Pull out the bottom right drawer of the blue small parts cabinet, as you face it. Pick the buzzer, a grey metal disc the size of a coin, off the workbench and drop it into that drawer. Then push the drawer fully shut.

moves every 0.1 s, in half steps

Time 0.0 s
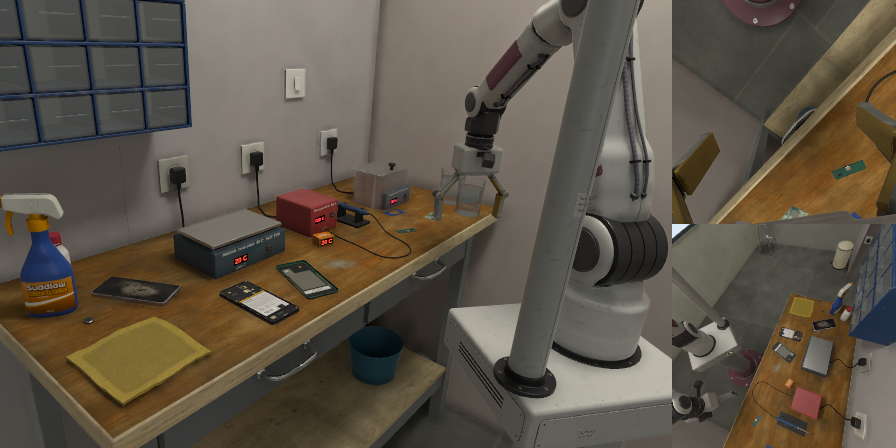C522 R586603529500600500402500479144

R500500500500500500460
R490496497500502502460
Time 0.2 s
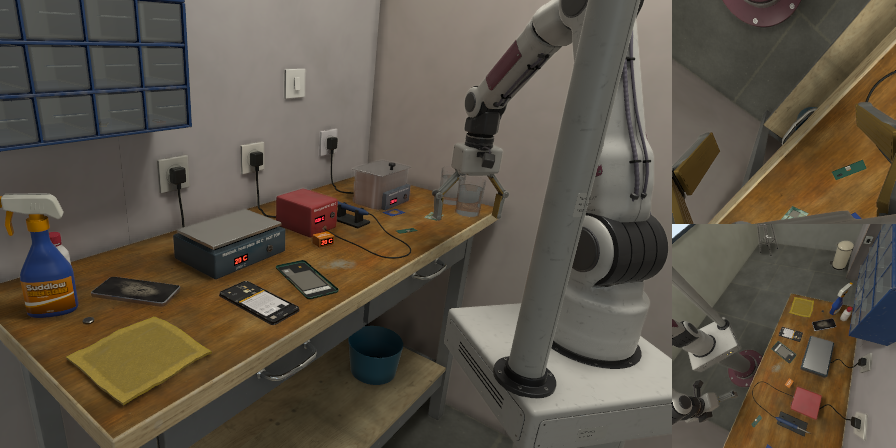C522 R586603529500600500402500479144

R475490491503504506460
R452482484505506511460
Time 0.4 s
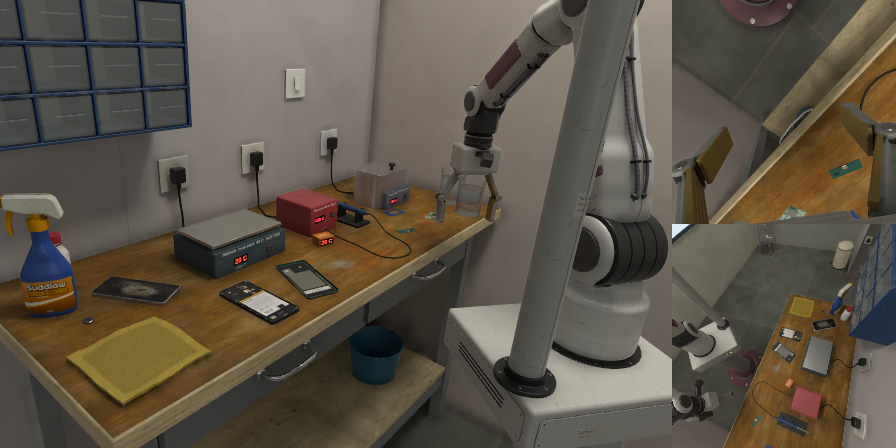C522 R584602528498600501402499480106

R433474478506508515460
R412466471507512519460
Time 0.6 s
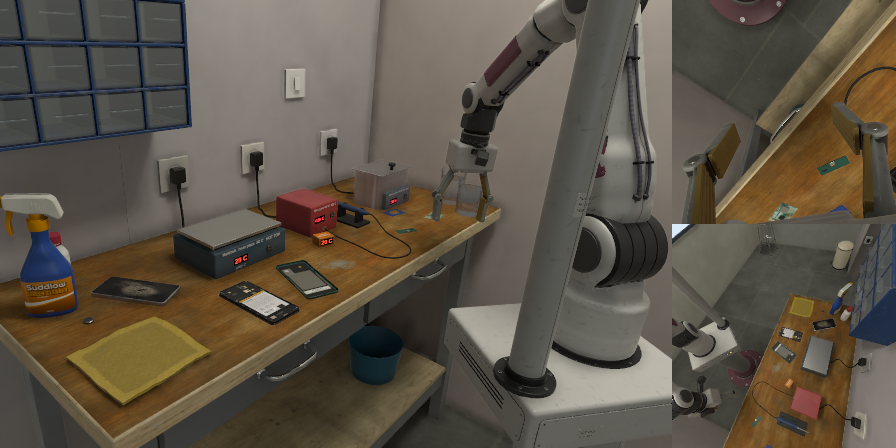C522 R579600527495600503402495482103

R395458467509514525460
R380454463510516529460
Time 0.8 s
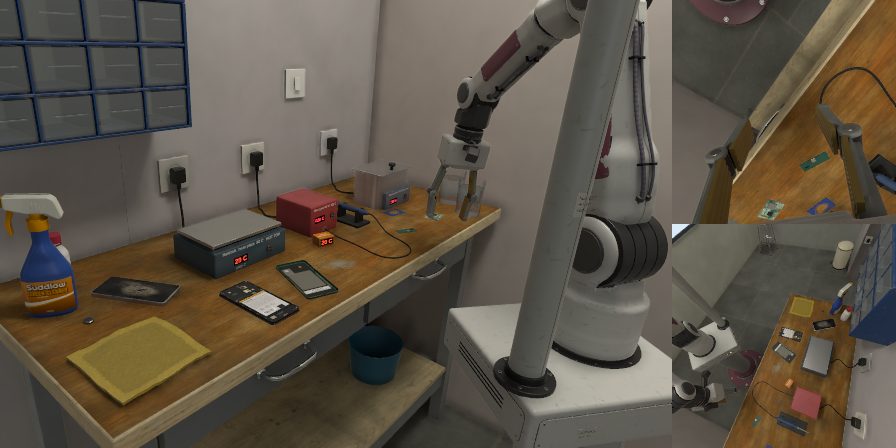C522 R570596524488599506402489486064

R374452460510516531460
R370450460510516531462
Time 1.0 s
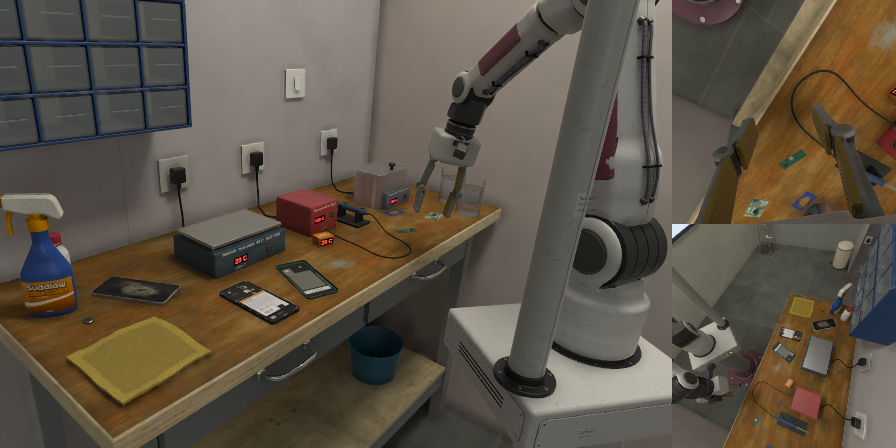C522 R561593521481598509402482490057

R370448458510516533500
R370446458510516533500
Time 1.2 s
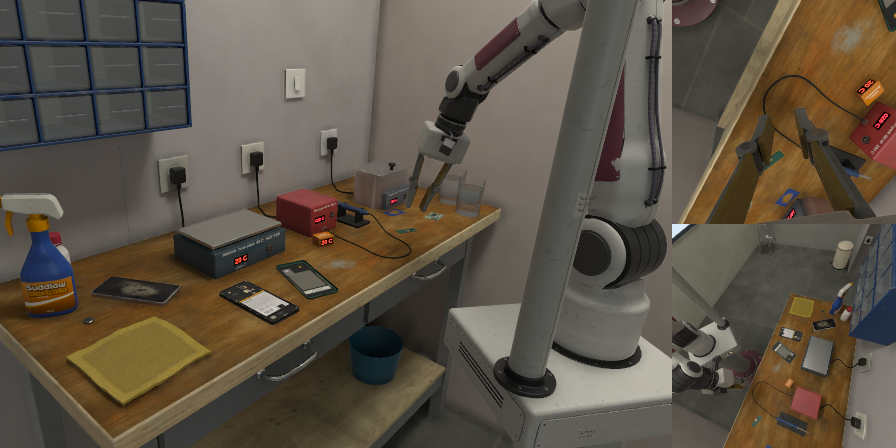C522 R550589518474596513404474493026

R370446458511516535500
R370446458511514535500
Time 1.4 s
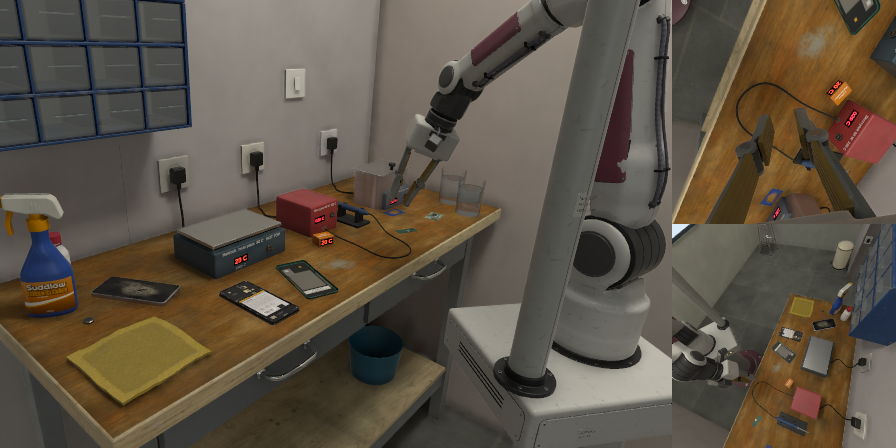C522 R540584515466592518406466497026

R370446458511514537500
R370446458509514537500
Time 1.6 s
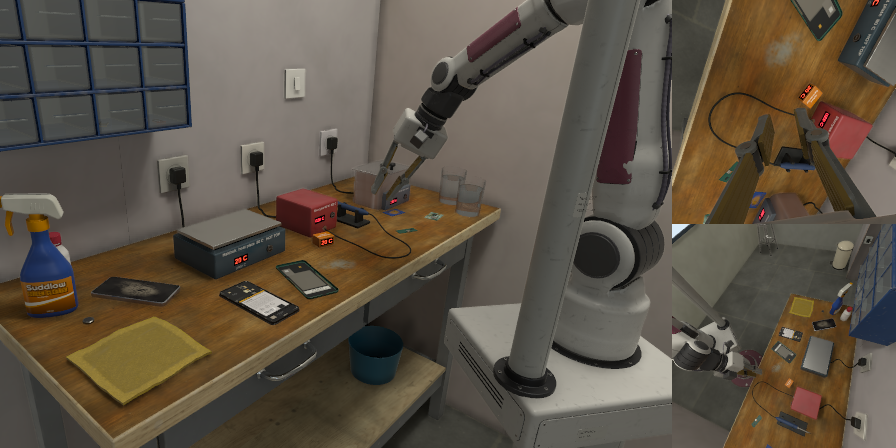C522 R530580511458588522409457499026

R368446458509514537500
R368444458507514537500
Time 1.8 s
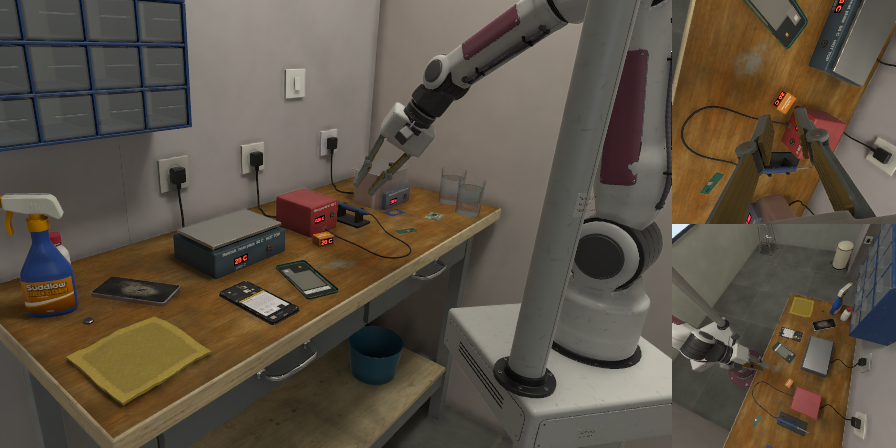C522 R520576508451583526414449502026

R368444458509514537500
R368442458509514539500
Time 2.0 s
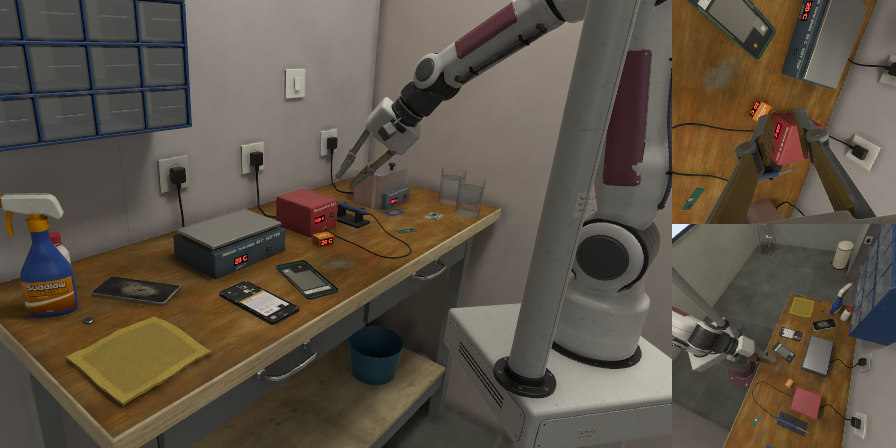C522 R509572505444578530419441504026

R368442458509512539500
R368442460507512541500
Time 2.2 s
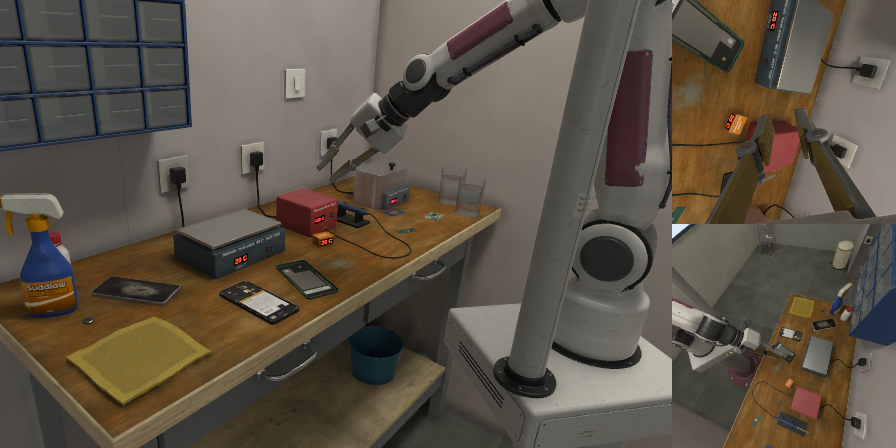C522 R499568502438571534426433505026

R366444461508510543500
R366442461508510543500
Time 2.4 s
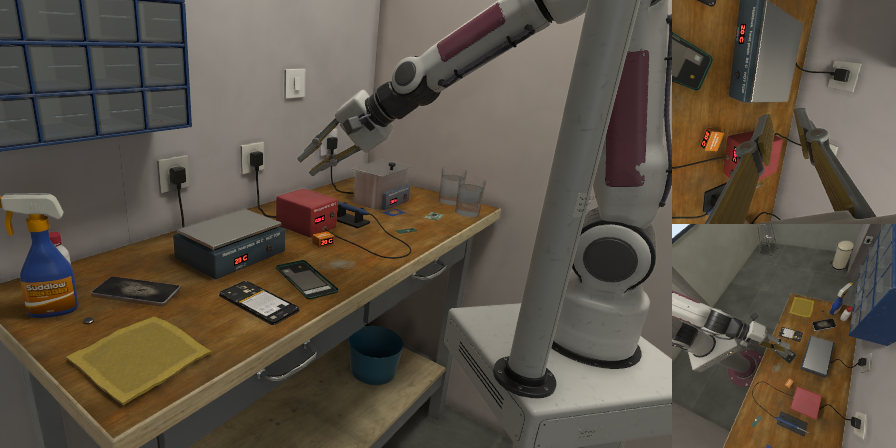C522 R489564500432563537434425506026

R364440459508510545500
R364438459508510547500
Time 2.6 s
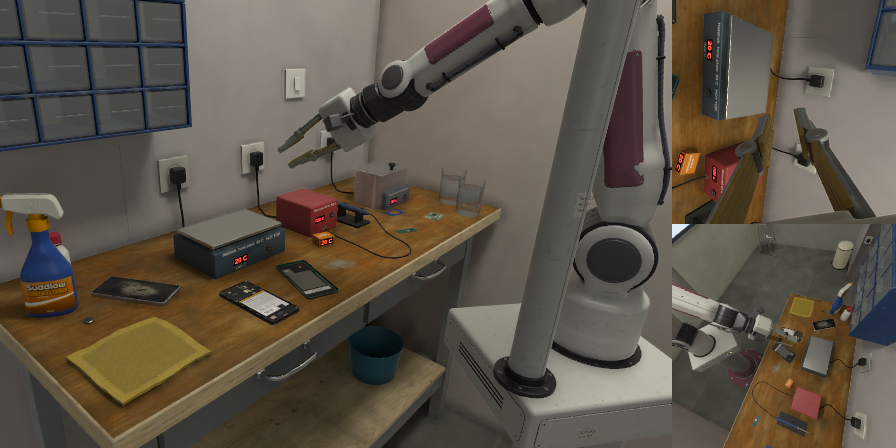C522 R479559497426554540443418506026

R362440459508510549500
R362442465508508549500
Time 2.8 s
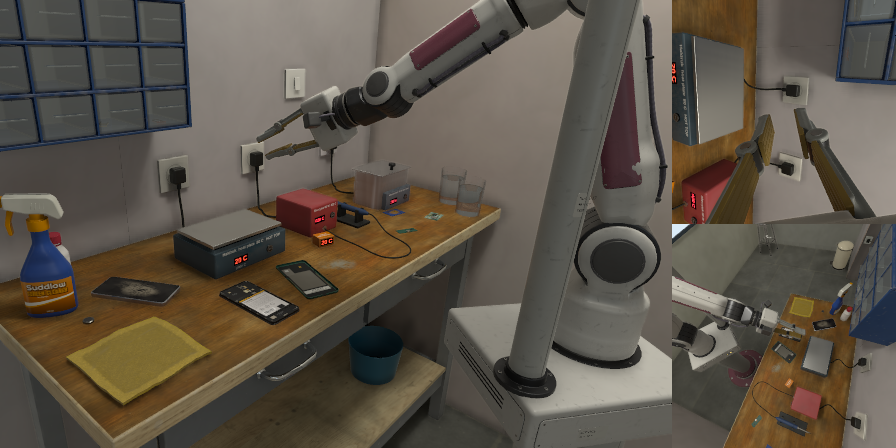C522 R468554494421543544455411506026

R365446469508508549500
R370450476508508549500
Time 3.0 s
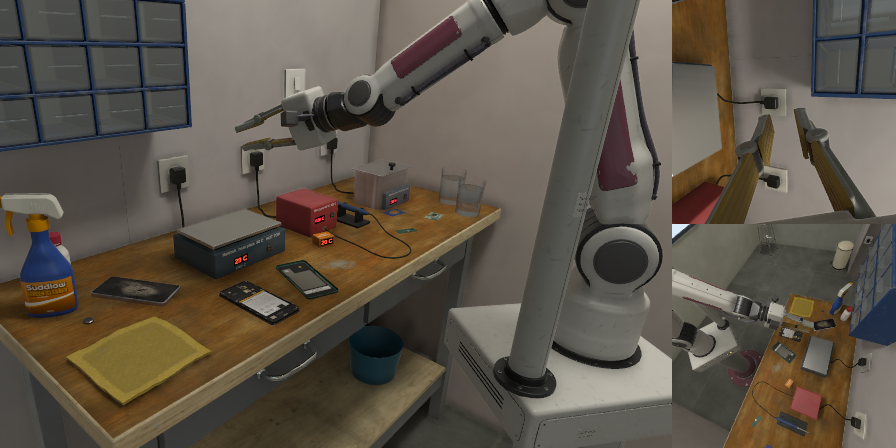C522 R457550492417532546467406505026

R373452482508508549500
R384460491508506547500
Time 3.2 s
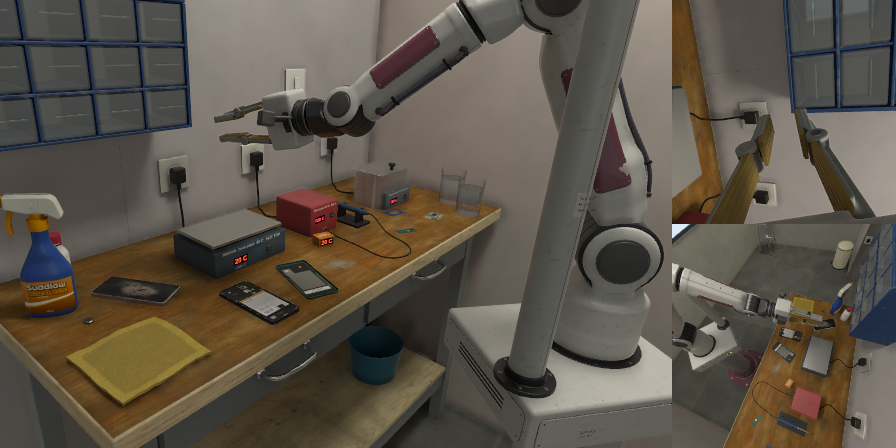C522 R447546490415520549479402503026

R395466501508506543500
R413478511507504535500
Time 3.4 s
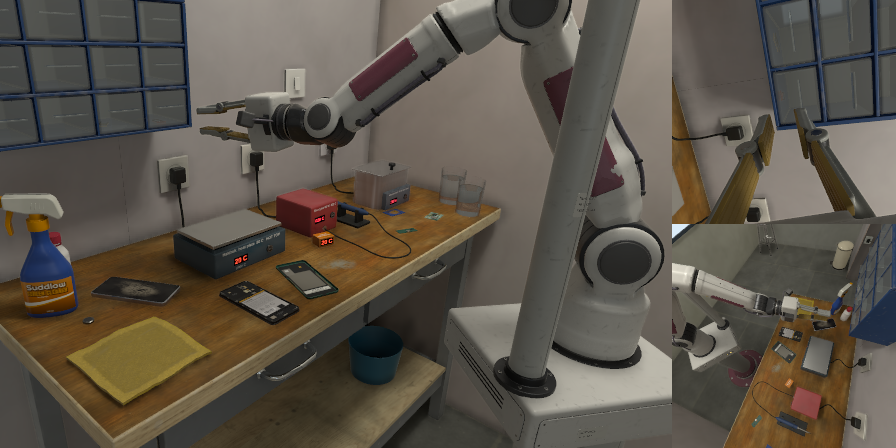C522 R439544490414509551490400502026

R430486519505504526500
R452492520504502516500
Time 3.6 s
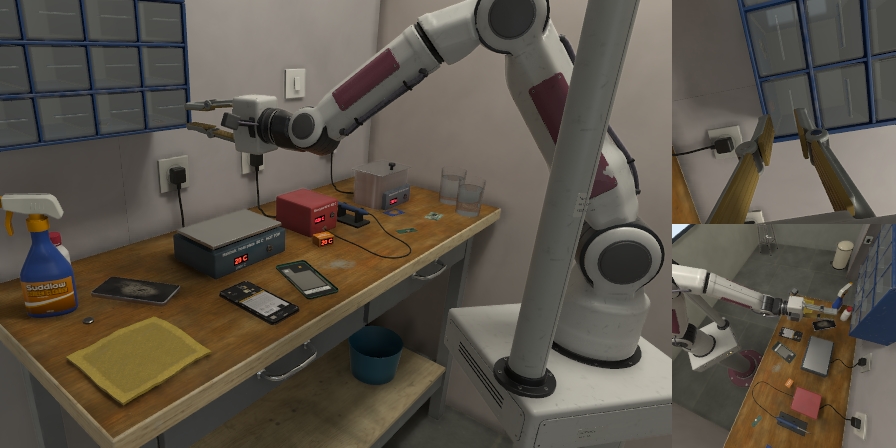C522 R434543492414503552497400501026

hold
R489498507501500504500
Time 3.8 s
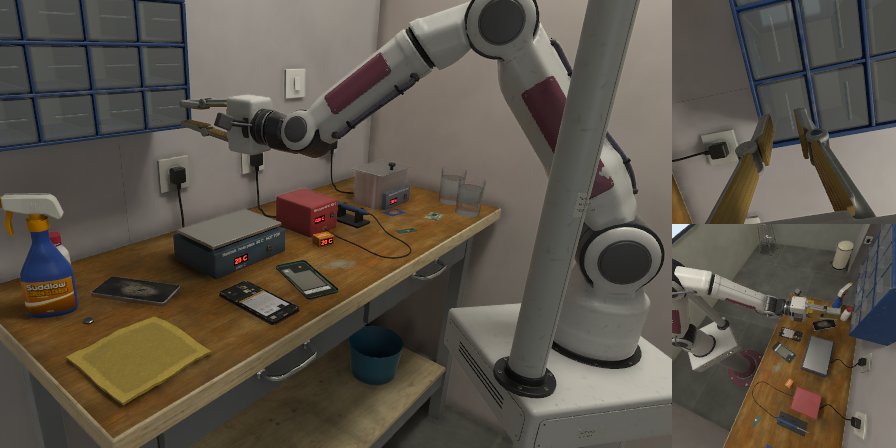C522 R432542493415500552499400500026

hold
hold
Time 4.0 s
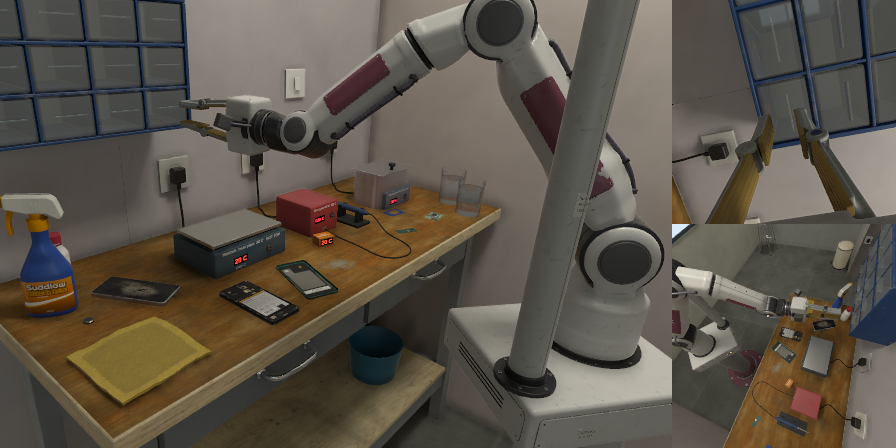C522 R431543493415500552500400500026

hold
R491496511
R482494520
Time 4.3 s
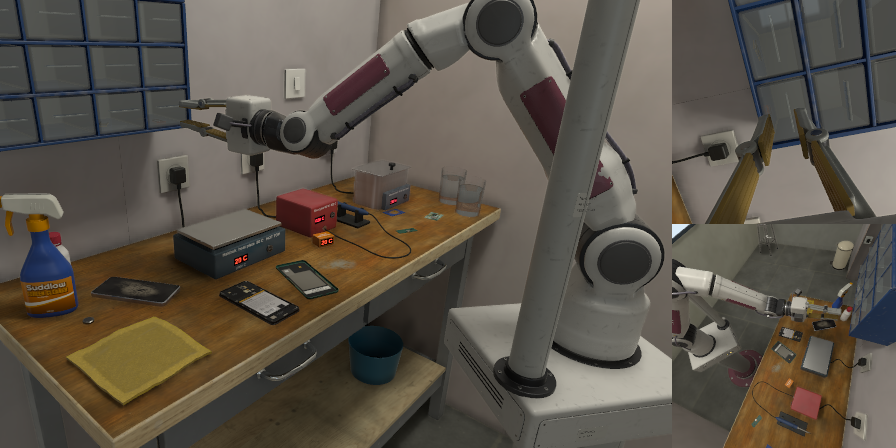C522 R431542493415500552500400500026

R472492532
R466492535
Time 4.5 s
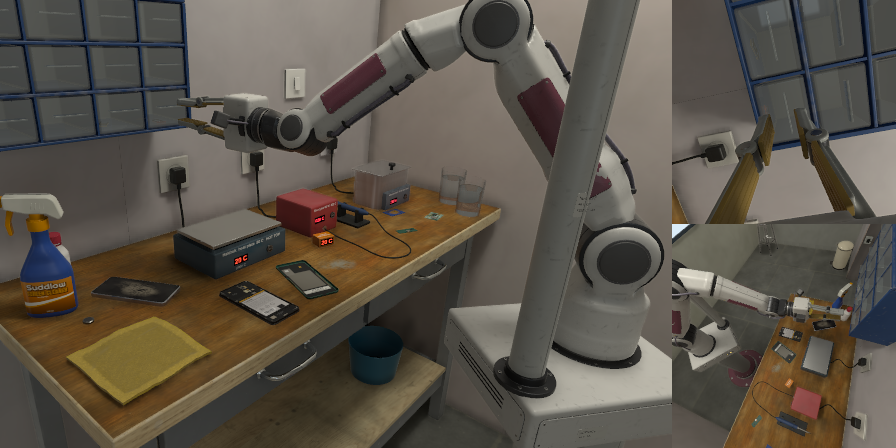C522 R429542495415500552500400500026

R462494535
R464496531
